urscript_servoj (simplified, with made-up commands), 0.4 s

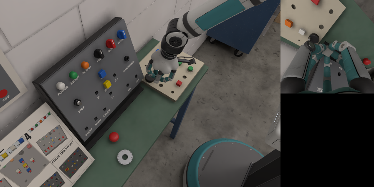R joints -16 31 109 -6 30 -50, 592 139 112, 18 -1 -98, 32 95 5, 18, tips 0 -17 146, 18 -5 146, 10 14 146, -10 13 146, -16 -5 146. Torso joints 774. Base. Camera 341 665 831, 30 -47 -83, -82 -58 4
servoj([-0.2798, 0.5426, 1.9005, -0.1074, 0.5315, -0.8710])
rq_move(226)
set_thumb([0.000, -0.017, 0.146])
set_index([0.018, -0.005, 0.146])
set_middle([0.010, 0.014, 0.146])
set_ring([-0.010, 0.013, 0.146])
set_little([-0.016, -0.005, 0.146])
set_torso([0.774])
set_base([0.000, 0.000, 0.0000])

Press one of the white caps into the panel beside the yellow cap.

servoj([-0.4340, 0.3719, 2.0311, -0.5494, 0.3731, -0.3257])
rq_move(251)
set_thumb([0.000, -0.004, 0.138])
set_index([-0.003, 0.001, 0.133])
set_middle([0.000, -0.003, 0.134])
set_ring([0.003, 0.000, 0.135])
set_little([0.003, -0.003, 0.135])
set_base([0.000, 0.000, -0.0001])
